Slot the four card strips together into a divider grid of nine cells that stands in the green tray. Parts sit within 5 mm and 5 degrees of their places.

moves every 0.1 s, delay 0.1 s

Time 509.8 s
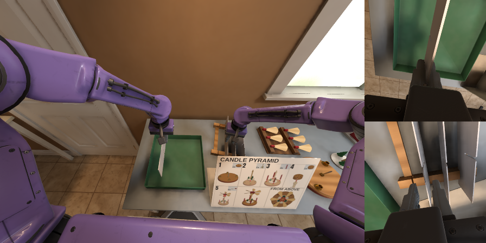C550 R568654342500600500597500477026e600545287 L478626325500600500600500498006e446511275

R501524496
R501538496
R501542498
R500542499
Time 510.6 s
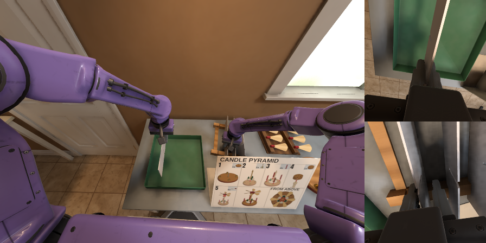C550 R568674340500600499597500477026e596555294 L478626325500600500600500498006e445511275

hold
hold
R500500500500500500474
hold
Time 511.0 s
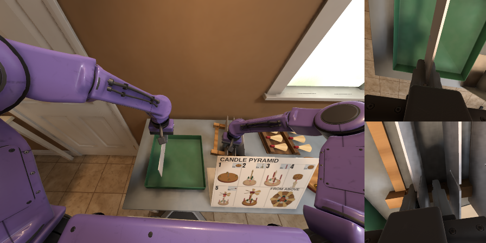C550 R568674341500600500597500477026e596556294 L478626325500600500600500498006e445511275

hold
hold
hold
hold
hold
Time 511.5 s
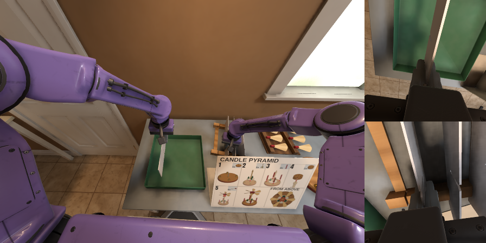C550 R568674341500600500597500477006e596556294 L478626325500600500600500498006e445511275

hold
R500499500
R500493500
R500485500
R500475500e506485491
R500469500e508482488
R500467500e508481487
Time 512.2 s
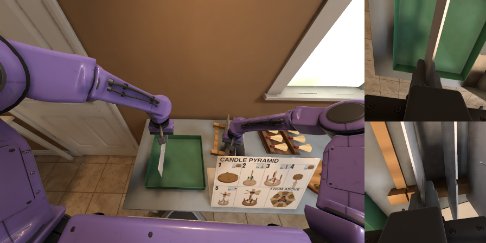C550 R568669341500600500597500477006e597551291 L478626325500600499600500498006e445511275

R500470500e506483489
R500480500
hold
hold
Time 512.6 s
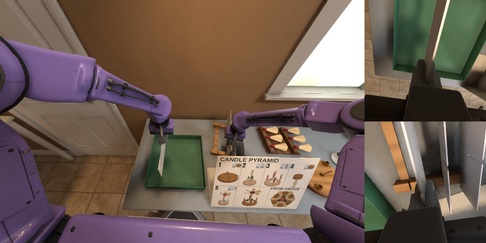C550 R568659341500600500597500477006e599547289 L478625325500600500600500498006e445511276

hold
R493487503500494500500
R486475505500488500500
R479472508500481500500
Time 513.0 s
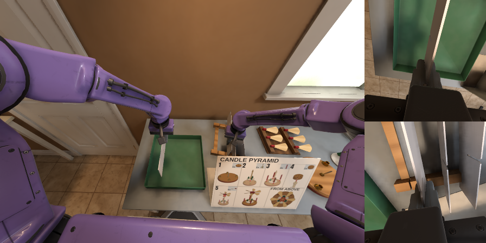C550 R568659341500600500597500478006e599546288 L478626325500600500600500498006e445511275

R477481508500478500500
R476492508500477500500e493506507
R476499508500477500500e493509509
R476502507500477500500
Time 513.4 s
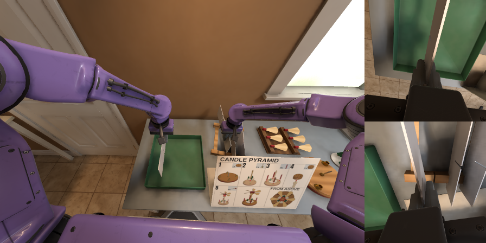C550 R560651344500600500600500502006e597544289 L478625325500600500600500498006e446511276

R477502507500477500500
R476502507501477500500
R476502507501477500500
R475502506501476500500
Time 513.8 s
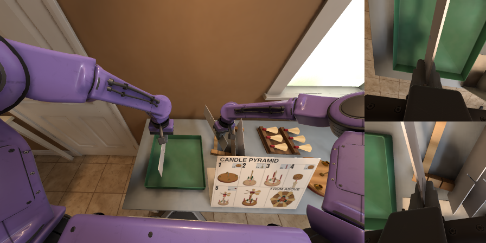C550 R552652346500600499595500530006e593548293 L478626325500600500600500498006e445511275

R475502504500476500500
R474501500500477501500e491508507
R473501495500477500500e492508506
R472500492500477501500
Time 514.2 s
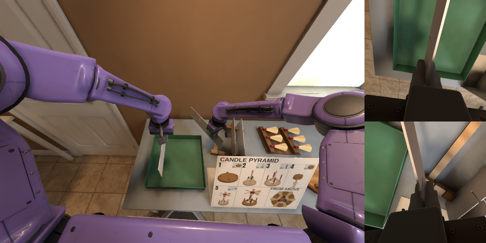C550 R542652348500600500581500559006e588551296 L478625325500600500600500498006e445511275

R471500490500476500500
R472500490500477500500
R472500490500477500500
R472500491500477500500
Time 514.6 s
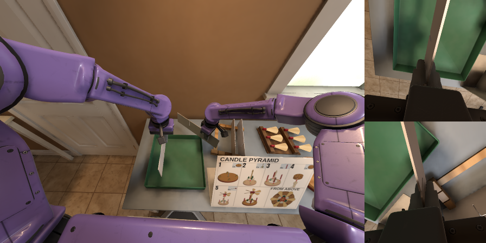C550 R532652344501600500561500579006e584552298 L478625325500600500600500498006e445511275

R471500490500477501500
R471500490500476501500e489507506
R471499490500477501500e489508506
R472499490500477500500e487507506
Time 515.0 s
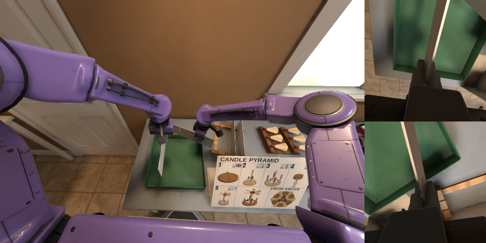C550 R524652341500600500540500592006e581553300 L478625325500600500600500498006e445511275

R473500490500477500500e487506505
R474500491500478500500e486506505
R478500492500481500500e489506504
R485500495500488500500
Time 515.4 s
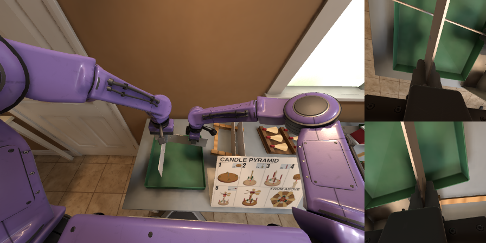C550 R513652338500600500510500600006e575556302 L478625325500600500600500498006e445511275

hold
hold
hold
R502509500 L500507500
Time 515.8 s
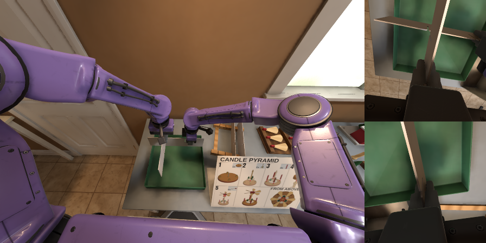C550 R510653337500600500502500600006e574557302 L478625325500600500600500498006e445511275

R502519499 L500515500
R503526499 L500522500
R502526500 L500524500
R501525500 L500526500
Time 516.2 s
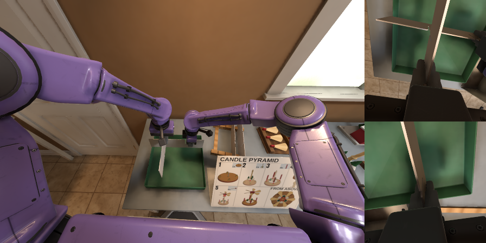C550 R511657337500600500502500600006e574559303 L478629325500600499600500498006e447513278

R500526499 L500529499
R500530499e496520503 L500536499
R500534499e496524503 L500541499
R500530500 L500538500
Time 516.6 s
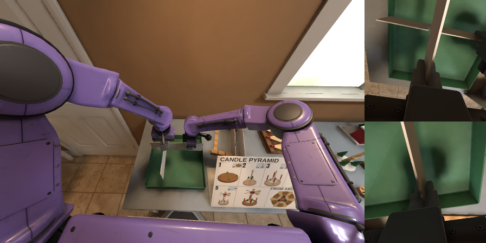C550 R511668337501600499502500600006e571567305 L478641325500600499600500498006e452519286

R500522501 L500528500
R500511500 L500515500
R500504499501500500500
hold
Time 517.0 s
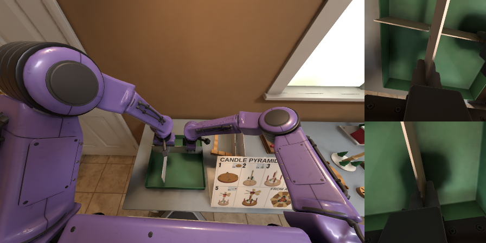C550 R511676337501600499502501600006e570571305 L478651325500600499600500498006e454524289

hold
hold
L500500500
hold
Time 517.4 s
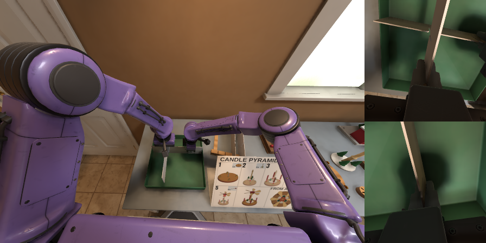C550 R511676337501600500502500600006e570571305 L478651325500600500600500498006e454524289

L499500500
hold
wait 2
L500503500
L500507499
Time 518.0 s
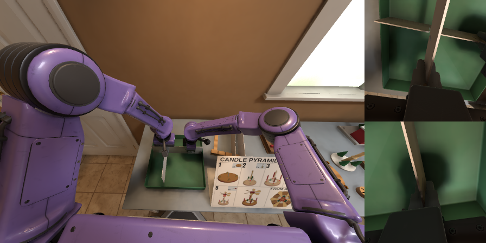C550 R511676337501600500502500600006e570571305 L477651325500600500600500498006e454524289

L500512499
L501516499
L501520500
L500524500
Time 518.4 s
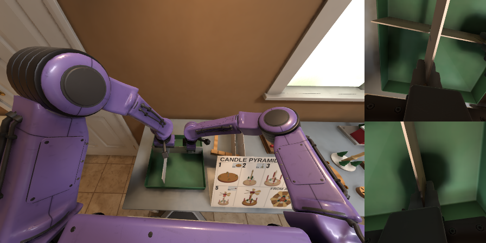C550 R511676337501600500502500600006e570571305 L477655325500600499600500498006e455526291

L500525500
L500524500
L500522500
L500522500
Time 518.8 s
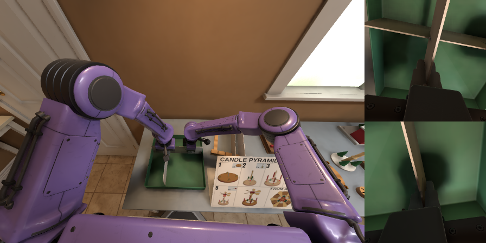C550 R511676337501600500502500600006e570571305 L478664325500600499600500498006e459534296

L500524500
L500525500
L500523500
L500518500
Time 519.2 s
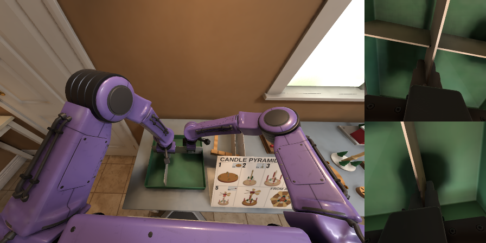C550 R511676337501600500502500600006e570571305 L478672325500600499600500498006e461540299

L500510500
hold
hold
hold
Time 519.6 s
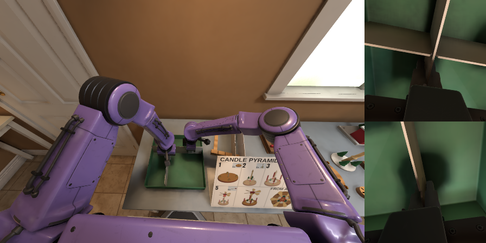C550 R511676337501600500502500600006e570571305 L478676325500600500600500498006e462542300

R500500500500500500520 L500500500500501500520
hold
hold
hold
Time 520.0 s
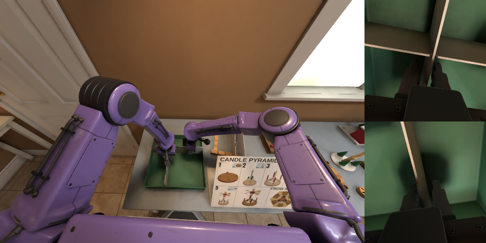C550 R511676337501600500502500600026e570571305 L478676325500600500600500497026e462542300

R500491500 L500491500
R500476500 L500474500
R501460501500501500500 L500459500
R503451501500502500500e514470494 L499451500500503500500
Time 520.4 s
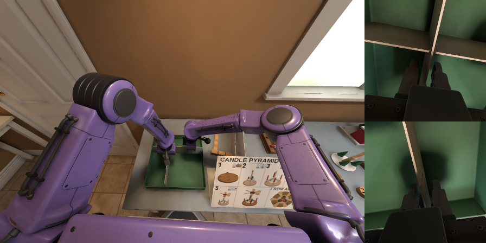C550 R511669337500600500502500600026e571566304 L478669325500600500600500497026e460537297

R509456501500507500500 L498458501500508500500
R517471503500513500500 L496472504500514500500
R525486505499518500500 L495488506499519500500
R530495507499521500500 L494497507499522501500
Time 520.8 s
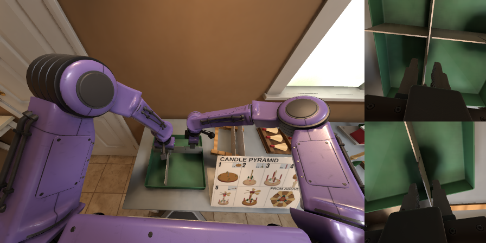C550 R515658338500600501512499599026e576559303 L477658326500600500599500487026e456529294

R531498507499522500500 L494500508499523501500e481504508
R531498507500523500500 L494500507500524500500e483504507
R532498506500523499500 L494500506500524500500e482504507
R531498506500523499500 L493500506500524500500
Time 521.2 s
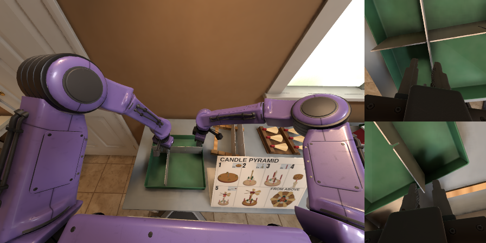C550 R527657340500600500541500591026e583555299 L474658328500600499590500456026e448530296

R531498506500523500500e517495492 L494500507500523500500
R532499506500523500500e518497492 L493500508500523500500
R532499507500522500500 L494500508500523500500
R532499506500522500500 L494500507500524500500
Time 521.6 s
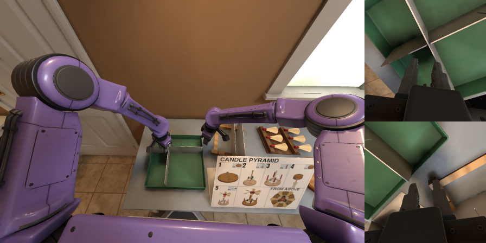C550 R537656342500600500562500578026e588553297 L472658331500600499576500435026e444531297

R531498506500523500500 L494500506500524500500
R531498506500523500500 L493500506500523500500
R531498507500523500500 L494500507501523500500
R531499506499523500500e513499492 L494500507501523500500
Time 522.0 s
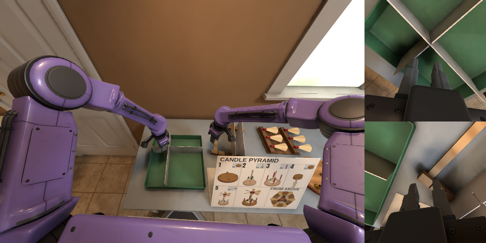C550 R549656344500600500583500556026e594551294 L470658333500600499552500415026e437534300

R531498507500523499500e513499492 L494500507500524500500
R531498506500522499500e512499492 L494500507500523500500
R531498506500522499500 L493500507500523500500
R531499506500523500500 L493500507500523500500
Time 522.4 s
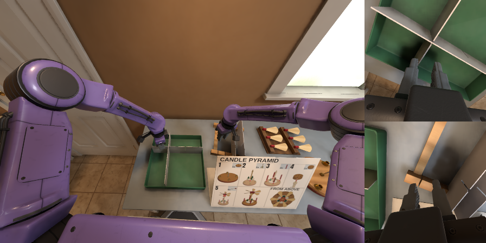C550 R558655346500600500594500534026e597551292 L468658335500600500529500404026e433535300

R531498507500523500500 L494500507500523500500
R531498507500523500500 L495500506500521500500
R532498506500522500500 L497500505500515500500
R531498506500523500500 L497500502500509500500
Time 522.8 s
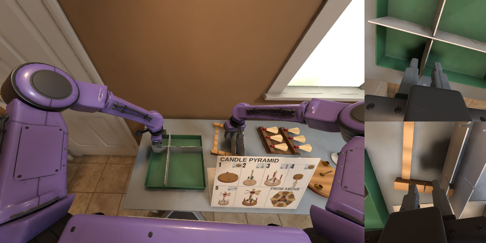C550 R569654349500600500600500507026e600550289 L466658338500600500502500400026e428538301

R530498506500521500500e509502494 L499500501500503500500
R527499506500520500500
R520499504500515500500
R512500502
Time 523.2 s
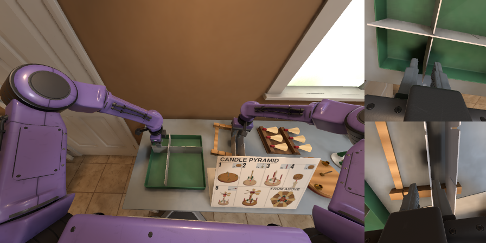C550 R579654351500600500598500481026e603550287 L466658338500600500497500400026e426539302

hold
hold
hold
hold
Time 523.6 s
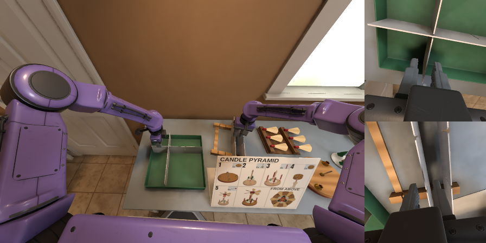C550 R581654351500600500597500477026e604550287 L466658338500600500498500400026e426539302

R500511499 L500510498
R500523498 L500521496
R500537498 L500533496
R500542499 L500537498
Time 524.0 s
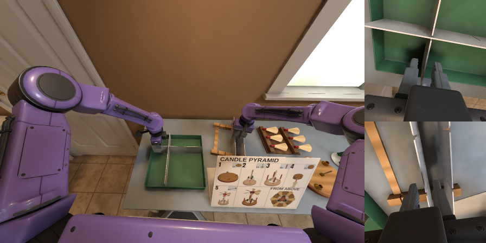C550 R581658351500600500597500477026e603552288 L466662338500600500498500400026e427540303

R500542499e495525511 L500537499
R500536500e496524509 L500533500
R500523500 L500521499
hold
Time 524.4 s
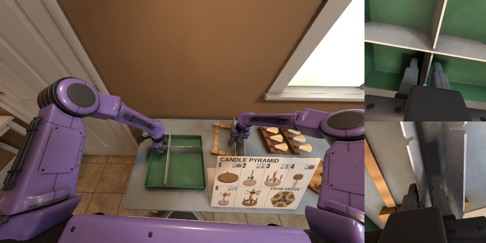C550 R582672350500600499597500477026e601560292 L466674337500600499498499400026e431548306

hold
R499500499
L500500500
R500500500500500500474 L500500500500500500474
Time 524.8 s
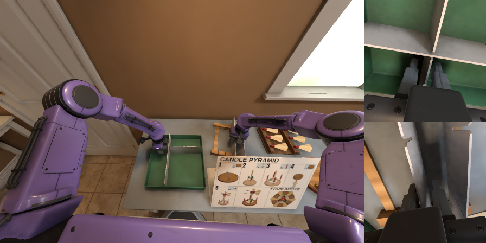C550 R582674351500600500597500477026e601562293 L466676337500600500498500400026e432550307

R500500500
hold
hold
R500498499 L500499500
R500493500 L500494500
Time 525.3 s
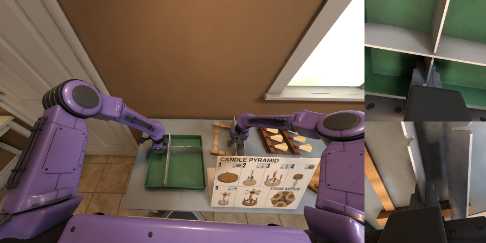C550 R581674351500600500597500477006e601562292 L466676337500600500498500400006e432550307

R500485500 L500487500
R500475500 L500475500e489484493
R500468500 L500466500
R500467499 L500456501
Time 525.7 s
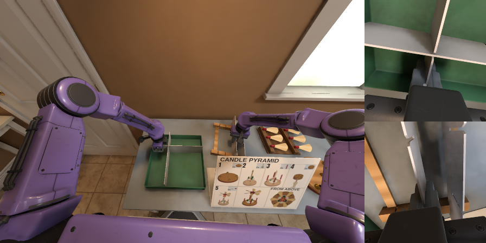C550 R581670350500600500597500477006e601559291 L466672337500600500498500400006e431547306

R500470499 L499452502
R500481500 L500450510
R500490500 L500453519
L501456529
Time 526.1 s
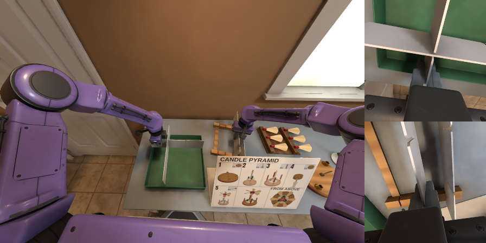C550 R582659351500600500597500477006e603552288 L466656338500600500498500400006e426537301

L501458535
L501459539
L501459539
R500500500 L501461537
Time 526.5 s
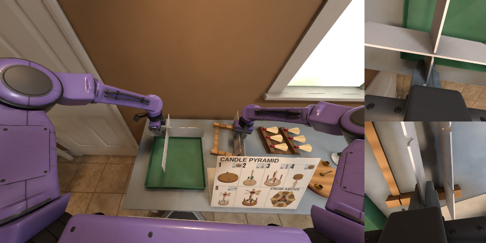C550 R582659350500600500597500477006e603552288 L466639351500600500498499400006e423535299

L501464534e503504503
L501471528
L500479522
L500488512
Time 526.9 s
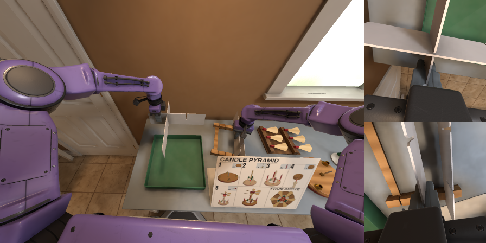C550 R582659350500600500597500477006e603552288 L466627362500600499498499400006e424536300

L500495505
hold
hold
hold
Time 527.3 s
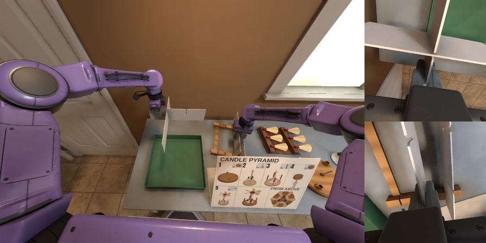C550 R582659350500600500597500477006e603552288 L466625365499600500498500400006e425536300

R493489498500495500500e502496497
R485480496500489500500e503491494
R477474494500482500500
R474478491499479500500
R472487491499478500500
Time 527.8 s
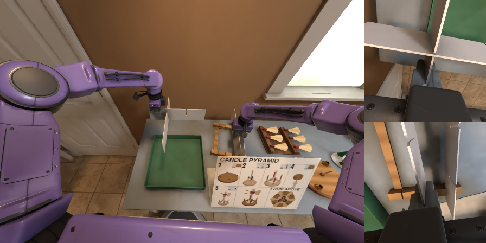C550 R576653349500600500600500491006e603549286 L466625365499600500498500400006e425536300

R472495491500478500500
R472501492500478500500
R472502492500477500500
R472502492500477500500e494503506
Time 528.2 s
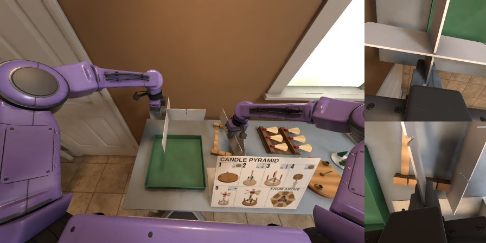C550 R567651346500600500598500518006e601547288 L466625365499600500498500400006e425536300

R471501491500477500500e495505506
R471501492500478500500e494504506
R471501491500478501500
R472502492500478501500
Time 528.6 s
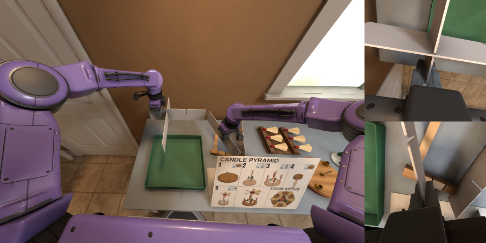C550 R557651343501600500590499544006e598549290 L466625365499600500498500400006e425536300

R472502492500477501500
R471502492500477500500
R470501492500478500500
R465501492500478500500
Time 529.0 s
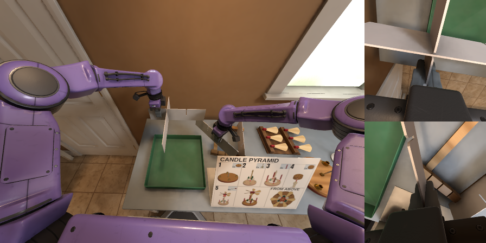C550 R547652341500600500574500567006e594549293 L466625365499600500498500400006e425536300

R460500493500478500500e481505512
R455500493500477500500e478507513
R453500493500477500500e476507513
R452500493500477501500e472506513
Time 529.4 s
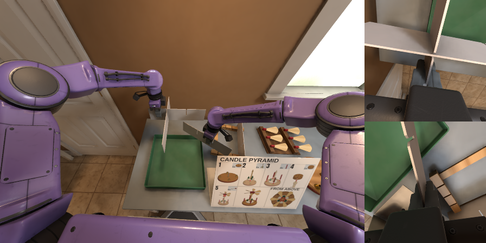C550 R533652338501600500554500584006e587551297 L466625365499600500498500400006e425536300

R452500493500478501500e471508513
R451499493500478501500e470509512 L500500496
R453500492501478500500 L500500490
R456499486501480500500 L499499479
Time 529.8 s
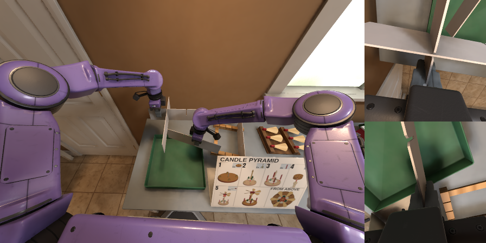C550 R518652336500600499532501595006e579553300 L466625364499600500498500400006e425536300

R461500476501482501500 L499499468
R468499461500486501500e483497502 L499499458
R475499449500490501500e487491499 L499499452
R481499446500493500500e488489498 L499499453
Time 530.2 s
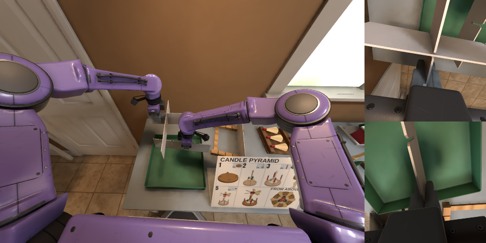C550 R503652326500600500508500600006e569553302 L466625353500600500498500400006e421529293

R485499451500495500500e488490498 L499499458
R490500468e491494499 L499500468
R495500485499498500500 L499500478
L500500488
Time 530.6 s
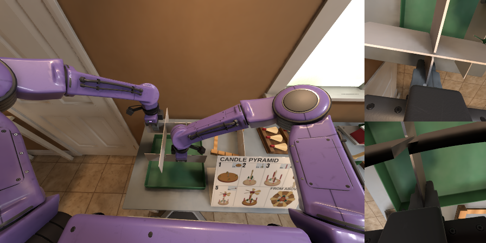C550 R498652312500600501503499600006e566550302 L466625340500600500498500400006e418524289

hold
L501500499
R501500500
hold
